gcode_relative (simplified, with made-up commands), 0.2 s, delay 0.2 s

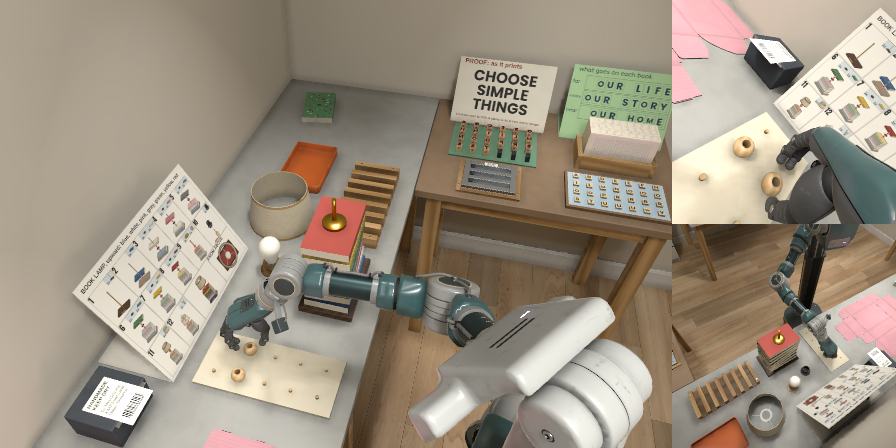R 631 -228 50, -1 1 -100, 82 57 0, 42, tips 15 18 124, 24 75 126, 6 75 125, -10 41 66, -21 39 60. Base. Camera 103 239 1054, 38 -61 -69, -85 -52 -1

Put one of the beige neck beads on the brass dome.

G91 G1 X-0.9 Y0.2 Z-10.9 A0.0 B0.0 C0.0 S41.6
